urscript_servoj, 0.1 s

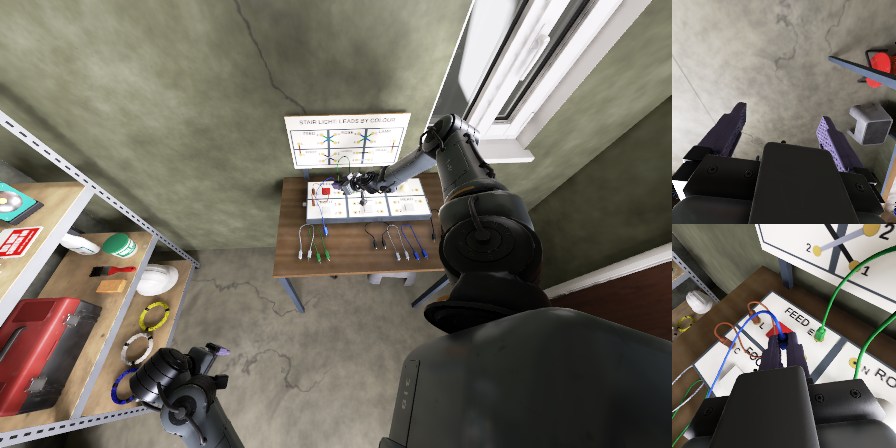R joints 57 81 -124 72 27 -6 110, 437 -716 914, 77 -23 -59, -29 -96 0, 12. L joints 18 -5 -25 90 10 -108 15, 493 63 951, 0 0 -100, 0 -100 0, 94. Torso joints 549. Base. Head -69 57. Camera 186 -65 1669, 20 -50 -84, -93 -36 0
servoj([0.9962, 1.4077, -2.1593, 1.2526, 0.4643, -0.1132, 1.9117]) # right
rq_move(223) # right
servoj([0.3078, -0.0834, -0.4373, 1.5656, 0.1819, -1.8839, 0.2682]) # left
rq_move(0) # left
set_torso([0.549])
set_base([0.000, 0.000, 0.0000])
set_head([-1.2002, 0.9985])

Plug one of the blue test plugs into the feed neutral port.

servoj([0.9351, 1.3689, -2.1455, 1.2378, 0.4635, -0.2562, 2.0242]) # right
rq_move(255) # right
servoj([0.3095, -0.0847, -0.4362, 1.5634, 0.1818, -1.8835, 0.2674]) # left
set_base([0.000, 0.000, -0.0001])
set_head([-1.1988, 0.9992])
